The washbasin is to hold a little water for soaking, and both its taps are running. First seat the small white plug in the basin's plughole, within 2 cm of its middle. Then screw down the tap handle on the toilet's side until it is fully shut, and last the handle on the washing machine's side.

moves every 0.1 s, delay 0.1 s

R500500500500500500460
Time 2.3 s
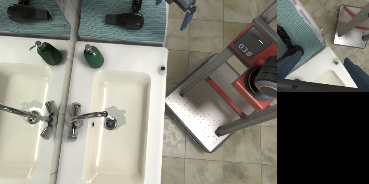C579 R530697364500600499566500425128e617597313

R500506495499500501460
R499516487497501504460
R498526479495501506460
R498533473493501508460
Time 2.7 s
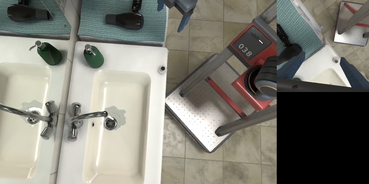C579 R530704359495600495565500424088e618597312

R497537469493502509460
R498537468493502509460
R498537468493502509460
R498537469493502509479
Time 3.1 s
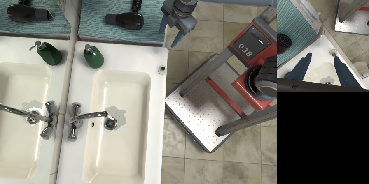C579 R529720345482597486563500422048e620597311

R498537468493502509500
R498537469493502509500
R498534471494503508500
R498529475495503506500
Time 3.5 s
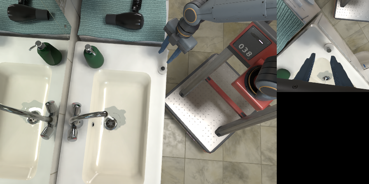C579 R528736332470593477560500420046e616597312

R498523482497502504500
R499517490498501503500
R500510496498501502500
hold
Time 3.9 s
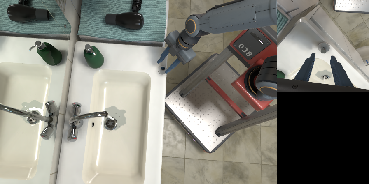C579 R527744327465590475558500419046e612598315

hold
hold
hold
R500508500
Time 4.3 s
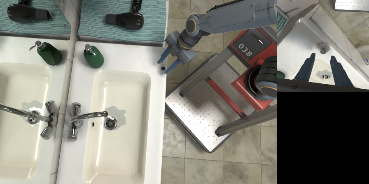C579 R527744327465590475558500418046e612598315

R500515501
R501516501
R501513500
R500509500
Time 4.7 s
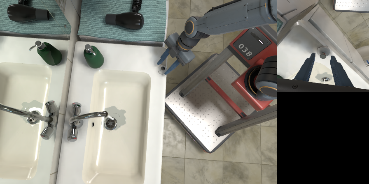C579 R527750327465590474558500418046e606599318

R500506500
hold
hold
hold
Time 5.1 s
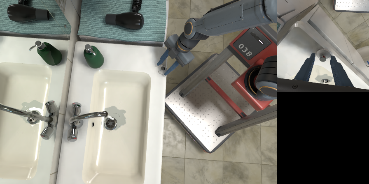C579 R527751327465590475558500418046e604600319

R500500500500500500460
R500500500500500500460
R500500500500500500460
hold
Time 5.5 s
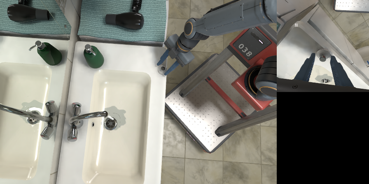C579 R527752327465590475558500418039e604600319

R500500500500500500461
hold
hold
hold
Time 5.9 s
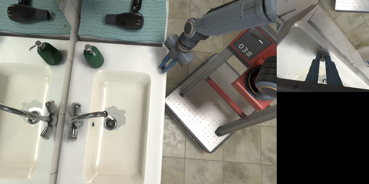C579 R527752327465590475558500418016e604600319

R500498498500502499500
R498494496500506497500
R493491490500510495500
R486490482500514493500
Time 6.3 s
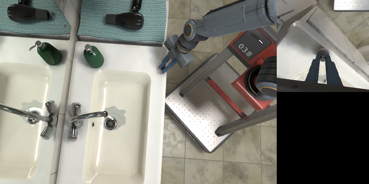C579 R526749325466591477551497414016e606599316

R479491474500516493500
R473493469499517494500
R470497466499518495500
R469500465499518495500
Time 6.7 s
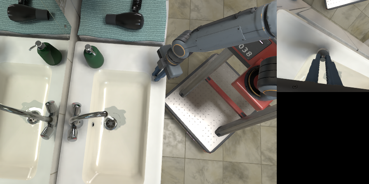C579 R516747313471595486527494404016e603599311

R469503465500518496500
R470505465500518497500
R472508462500519498500
R474511461500519498500
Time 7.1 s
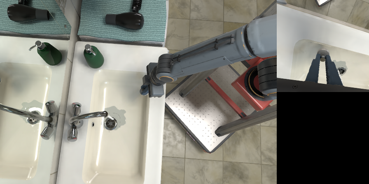C579 R503749297474596494501494400016e592602304

R475513460500519499500
R474514460500519500500
R473516461500519501500
R472517463501518502500
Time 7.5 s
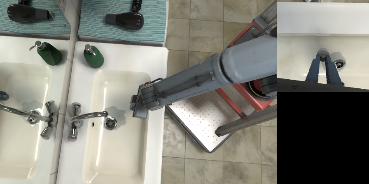C579 R492756280475597503473496404016e579609294

R470517467501518503500
R468516472502518504500
R467515479503518505500
R467513486504518505500
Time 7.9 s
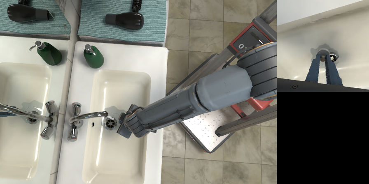C579 R478763267472595514448498414016e566619283

R469512492505517505500
R474511497506516506500
R481509500506514505500
R489507502504511504500
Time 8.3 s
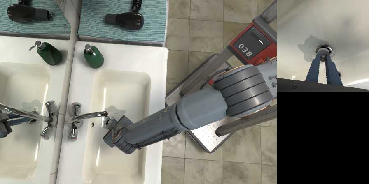C579 R467768265471591529430500429016e557630275

R495504502503507503500
R499501501
hold
hold
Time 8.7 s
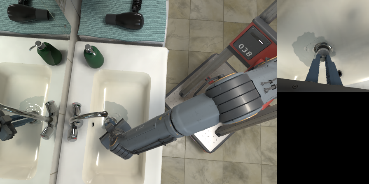C579 R466769266471590533425500434016e556632274

hold
R500500500500501500500
hold
R501503500
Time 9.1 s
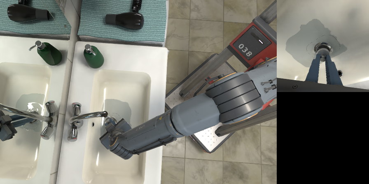C579 R466769266471590533425500434016e556632274

R501507500
R501509499
R501508500
R501507500
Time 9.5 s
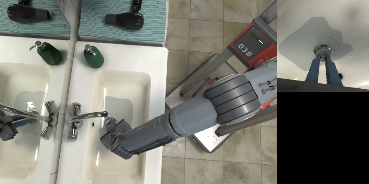C579 R466772265471590533425500434016e555634273

R500507500
R500510500
R500513500
R501514500
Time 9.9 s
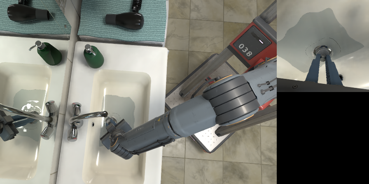C579 R466772266471589534425500434016e554634273

hold
hold
R501509500
R501504500
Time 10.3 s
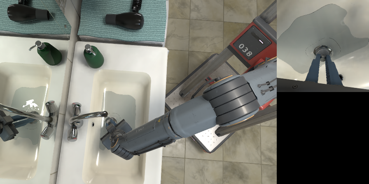C579 R466772266470589534425500434016e555634272

R501501500
R501499499
hold
hold
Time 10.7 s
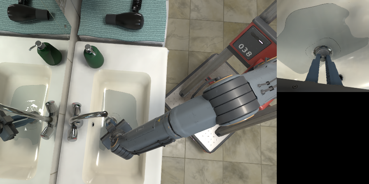C579 R466772265471590533425500434016e555634273

hold
R501499500500500499518
hold
hold
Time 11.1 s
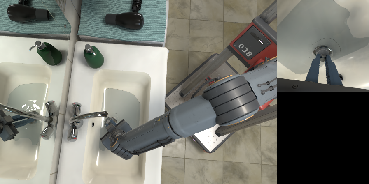C579 R466772265471590533425500434016e555634273

hold
hold
hold
hold
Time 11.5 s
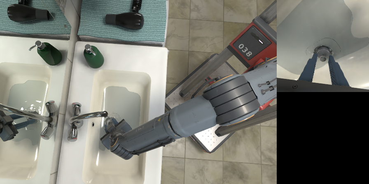C579 R466772265471590533425500434034e555634273

hold
R504491499504499499532
R508481496509498498500
R508472488513496497500
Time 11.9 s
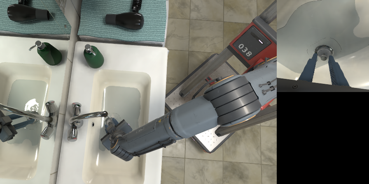C579 R468768265472588538426506433034e556633271

R504467482516495496500
R491464476518494497500
R477466474518493498500
R466470476517493499500
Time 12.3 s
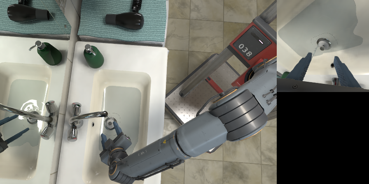C579 R464753255471577556433526431066e557637261

R461472479517493500500
R459476483517492499500
R459478484517492499500
R459482487518492499500
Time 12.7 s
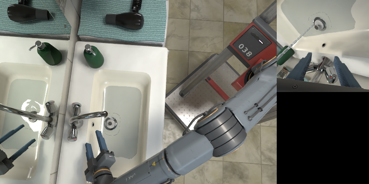C579 R448742247466563570441544432066e551654252

R461487490518493499500
R468495499515495499500
R476502509512496500500
R483507516507497500500
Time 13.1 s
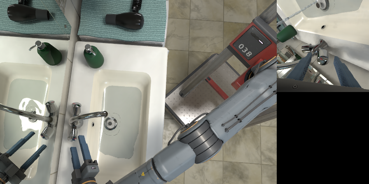C579 R434739246462547579447559439066e544676247

R488509516
R492507513
R496505508
R498502504
